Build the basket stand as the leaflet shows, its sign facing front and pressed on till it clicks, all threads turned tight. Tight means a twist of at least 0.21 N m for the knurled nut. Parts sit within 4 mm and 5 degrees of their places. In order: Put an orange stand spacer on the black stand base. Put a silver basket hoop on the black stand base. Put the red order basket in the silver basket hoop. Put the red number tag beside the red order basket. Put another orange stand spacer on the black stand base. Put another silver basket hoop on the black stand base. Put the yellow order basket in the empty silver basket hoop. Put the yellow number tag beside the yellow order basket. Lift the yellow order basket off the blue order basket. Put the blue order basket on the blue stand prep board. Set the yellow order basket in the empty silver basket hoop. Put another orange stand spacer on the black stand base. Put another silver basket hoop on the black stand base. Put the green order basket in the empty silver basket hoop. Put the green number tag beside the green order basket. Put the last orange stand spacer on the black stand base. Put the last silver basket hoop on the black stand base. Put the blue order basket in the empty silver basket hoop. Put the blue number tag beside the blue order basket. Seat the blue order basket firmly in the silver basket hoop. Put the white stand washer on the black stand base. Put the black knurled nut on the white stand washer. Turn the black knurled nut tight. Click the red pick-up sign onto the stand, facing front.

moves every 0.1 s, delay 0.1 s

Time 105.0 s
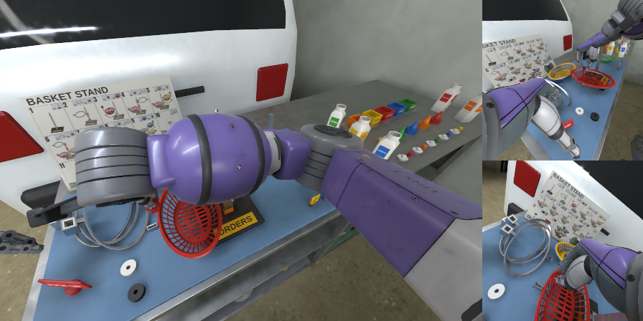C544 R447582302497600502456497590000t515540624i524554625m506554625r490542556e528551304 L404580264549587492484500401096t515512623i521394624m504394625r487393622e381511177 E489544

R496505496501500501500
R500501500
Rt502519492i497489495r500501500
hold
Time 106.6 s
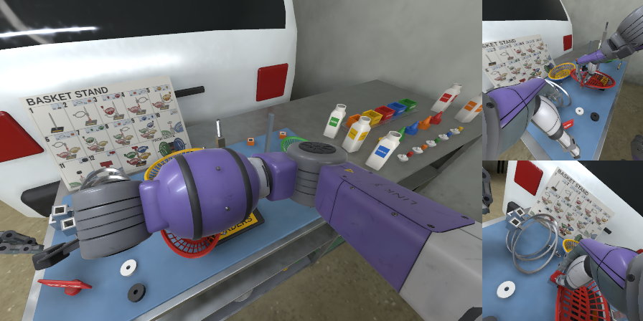C544 R444592299497600505457494590000t515540624i524554625m506554625r490543556e526557301 L404580264549587492484500401096t515512623i521394624m504394625r487393622e381511177 E489544

hold
Rt501510496i499495498m500495497
Rt500501500i500500501m500499500
Rt500499500i500501500m500501500
Rt500499500i500502500m500502500
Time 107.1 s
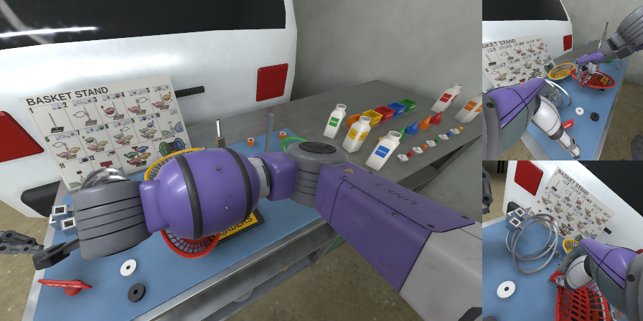C544 R444592299497600505457494590001t515539624i524555626m506554625r490543556e526557301 L404580264549587492484500401096t515512623i521394624m504394625r487393622e381511177 E489544

Rt500498500i500502499m500502500
Rt500498500i500503500m500503500
Rt500493500i500507500m500507500r500499504
Rt500494500i500506500r500498506
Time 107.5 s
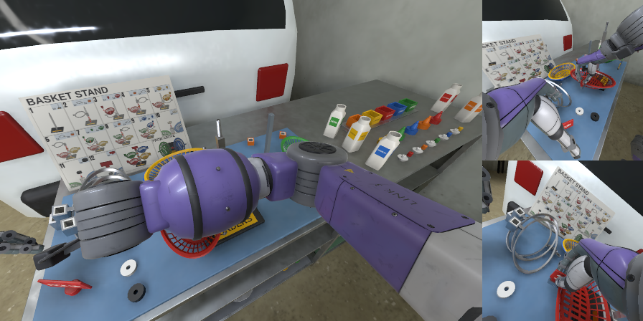C544 R444593299497600505457494590006t515536624i524557625m506557625r490543556e526557301 L404580264549587492484500401096t515512623i521394624m504394625r487393622e381511177 E489544

Ri500504500r500497507
Rr500499505
Rr500499504
hold
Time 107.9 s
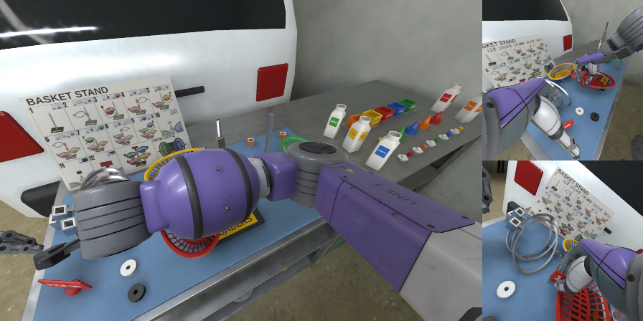C544 R444592299497600505457494590016t515531624i524562625m506563625r490540564e526557301 L404580264549587492484500401096t515512623i521394624m504394625r487393622e381511177 E489544

Rr500500502
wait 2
R500493499t500494500i500506500m500506500
R501484500t500489500i500512500m500511500
R502476506499501502500t500489500m500511500e503487505
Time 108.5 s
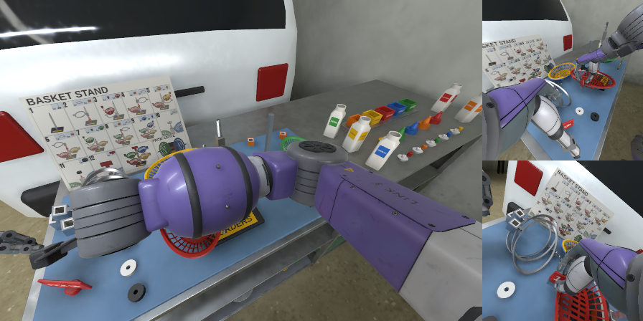C544 R444590298497600505457494590022t515528624i524565625m506566625r490540566e526556301 L404580264549587492484500401096t515512623i521394624m504394625r487393622e381511177 E489544

R504470514498502505500e510486507
R506467526497503510500e521490507
R508468535495504514500i500501500e529496506
R509470541494505515500e532498505
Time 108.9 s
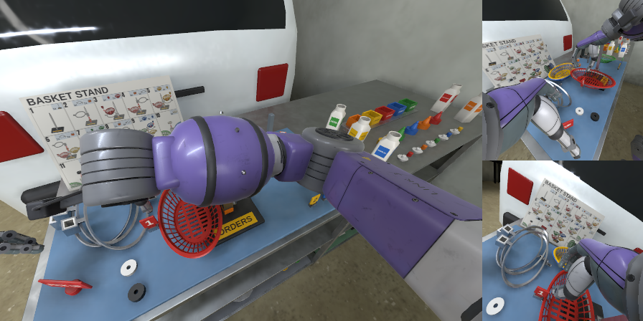C544 R445579305489599503460493592040t515520624i524574625m506575625r490540566e531552304 L404580264549587492484500401096t515512623i521394624m504394625r487393622e381511177 E489544

R510474542494506515500e529499503
R512478540493507513500
R514484539491508510500
R515489538490509508500
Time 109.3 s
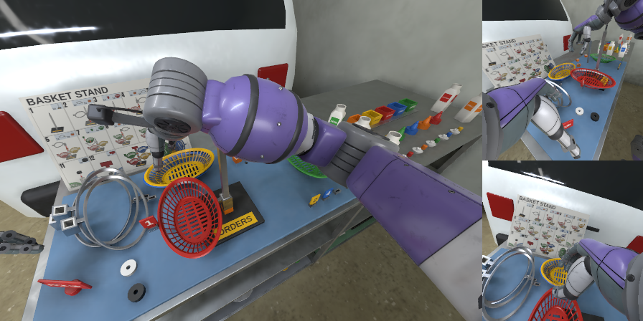C544 R450566324466594494472496596040t515519624i524575625m506575625r490540566e543551305 L404580264549587492484500401096t515512623i521394624m504394625r487393622e381511177 E489544

R517494537490510507500
R520499537488511505500
R521502536487511503500
R522504537486512501500
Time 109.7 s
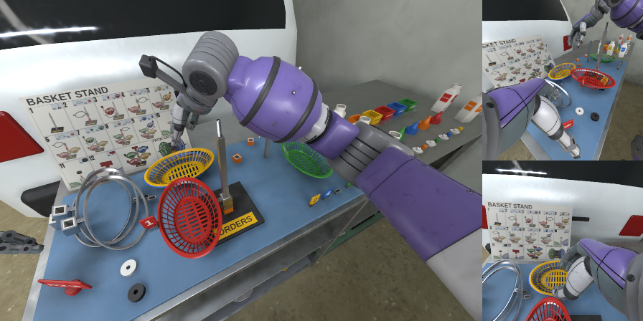C544 R457564340456588483486512598041t515519624i524575625m506575625r490540566e548551305 L404580264549587492484500401096t515512623i521394624m504394625r487393622e381511177 E489544

R522506536487512501500e502492502
R522507533488513501500
R522508531489513500500
R520510526492513499500
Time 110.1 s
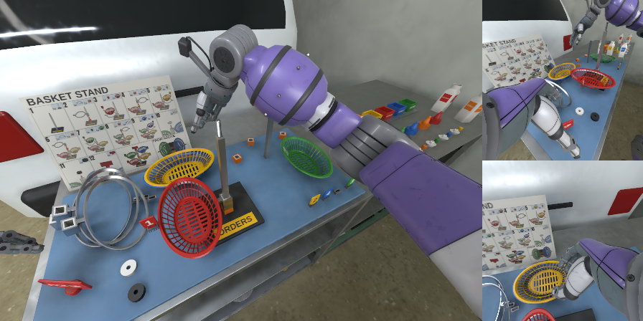C544 R466566353451584476502529596041t515519624i524575625m506575625r490540566e549548306 L404580264549587492484500401096t515512623i521394624m504394625r487393622e381511177 E489544

R520512522495514498500
R520514518497514497500
R518516514499515496500
R517518509502515494500
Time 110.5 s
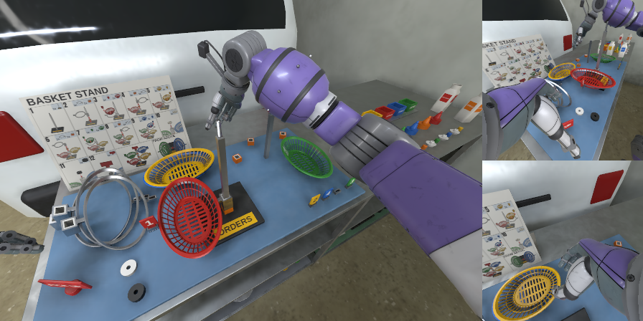C544 R476572364448583479524538589041t515519624i524575625m506575625r490540566e549548306 L404580264549587492484500401096t515512623i521394624m504394625r487393622e381511177 E489544

R516519505504515493500
R515521502506515492500
R514521501507515492500
R514521500507516492500
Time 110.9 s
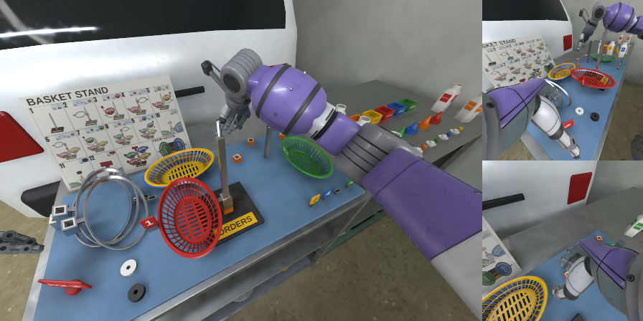C544 R483581367454589496548528583041t515519624i524575625m506575625r490540566e551551305 L404580264549587492484500401096t515512623i521394624m504394625r487393622e381511177 E489544

R515522500507516492500e501507498
R515523501506516492500
R514522501506515492500
R513522500506515491500
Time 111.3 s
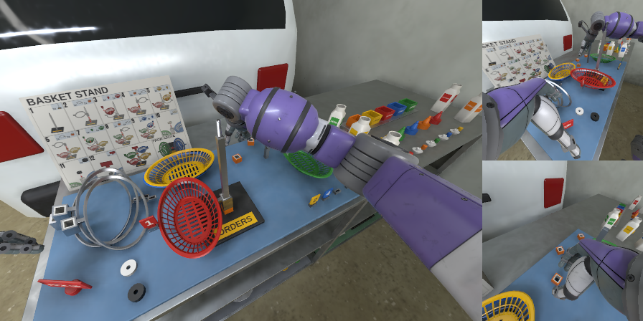C544 R489589368465593513567515573041t515519624i524575625m506575625r490540566e552555303 L404580264549587492484500401096t515512623i521394624m504394625r487393622e381511177 E489544

R513522501506515492500
R507525504505510495500
R501526506503505497500
R499517504501502498500
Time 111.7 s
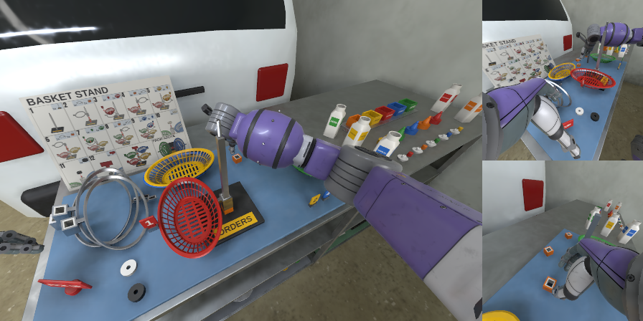C544 R495601370479594527582501558041t515519624i524575625m506575625r490540566e548560302 L404580264549587492484500401096t515512623i521394624m504394625r487393622e381511177 E489544

R499505501
hold
hold
R500504501500501500500
R499509503500502500500
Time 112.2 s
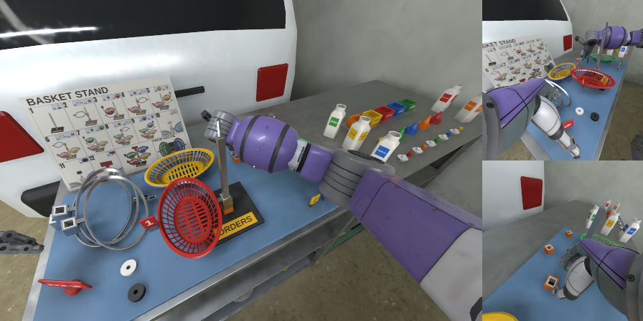C544 R494604370481594528582500557041t515519624i524575625m506575625r490540566e546561301 L404580264549587492484500401096t515512623i521394624m504394625r487393622e381511177 E489544

R497515504500502500500
R496518505500502500500e490502499
R497517505
R497513504
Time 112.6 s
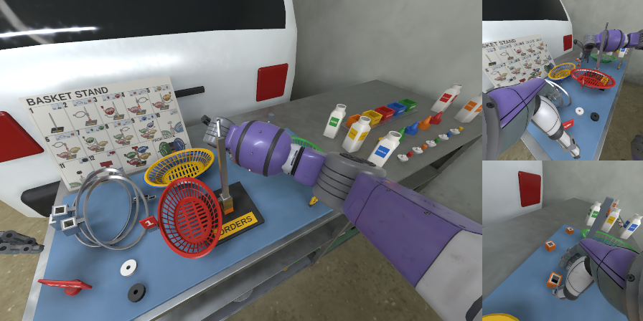C544 R493610372482594528584500555041t515519624i524575625m506575625r490540566e543563301 L404580264549587492484500401096t515512623i521394624m504394625r487393622e381511177 E489544

R498509502
R499506502
R499503501
hold
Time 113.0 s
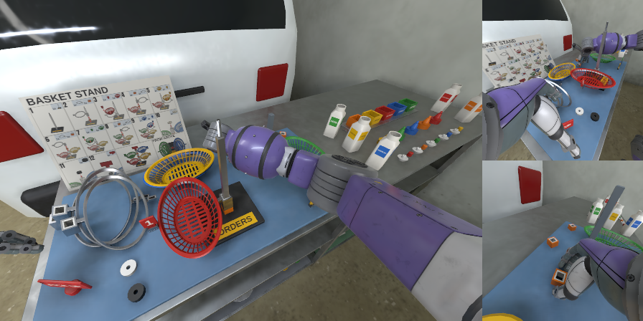C544 R493614374482594529584500554041t515519624i524575625m506575625r490540566e540564300 L404580264549587492484500401096t515512623i521394624m504394625r487393622e381511177 E489544

R500500500
hold
Rt500503500i500498500m500497500
Rt500505500i500496500m500495500
Rt500505500i500496500m500495500
Rt500505500i500496500m500495500
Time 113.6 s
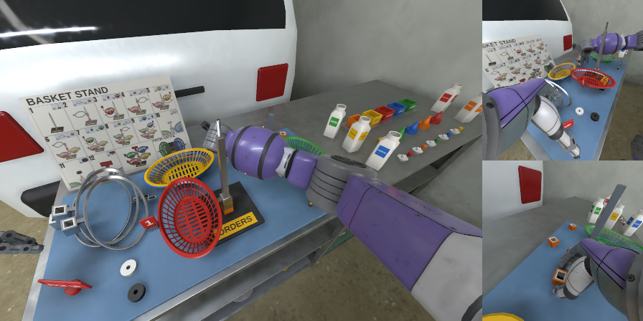C544 R492614374482594529584500554036t515521624i524573625m506572625r490540566e540564300 L404580264549587492484500401096t515512623i521394624m504394625r487393622e381511177 E489544

Rt500504500i500496500m500495500
Rt500504500i500496500m500495500
Rt500504500i500496500m500495500
Rt500499500i500496500m500499500
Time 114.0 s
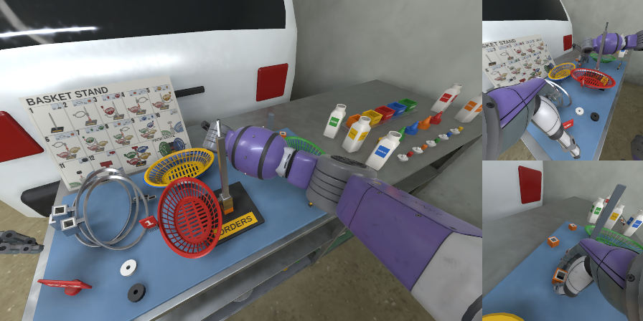C544 R492614374482594529584500554026t515526624i524568625m506567625r490540566e540564300 L404580264549587492484500401096t515512623i521394624m504394625r487393622e381511177 E489544

Rt500499500i500496500
Rt500505499i500499500m500497499
Rt501515497i499497499m500493498r500500498
Rt502522494i499494498m499491497r500500497
